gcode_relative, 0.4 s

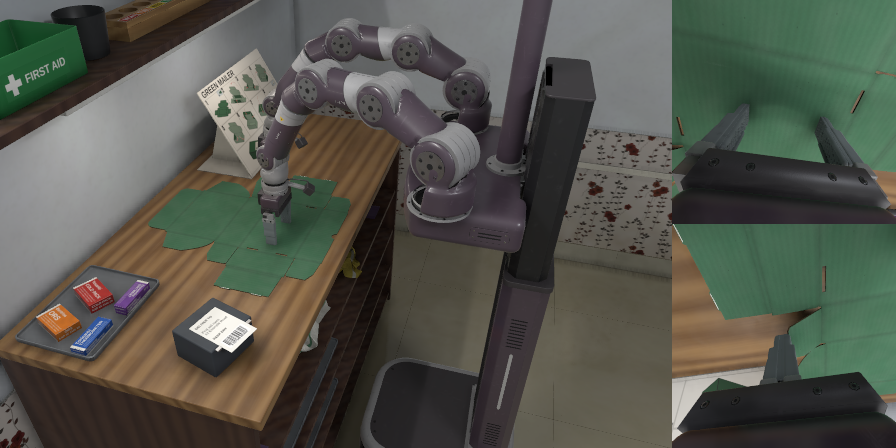R 588 -195 60, 12 -1 -99, 1 100 -1, 0. L 491 14 15, 0 0 -100, 1 100 0, 93. Base. Camera -23 1165 908, 24 -78 -57, -96 -29 -1

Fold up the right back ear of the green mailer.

T1 G91 G1 X0.4 Y31.4 Z18.2 A0.0 B0.0 C0.0 S0.5
T2 G91 G1 X-0.3 Y0.3 Z0.2 A0.0 B0.0 C0.0 S94.0
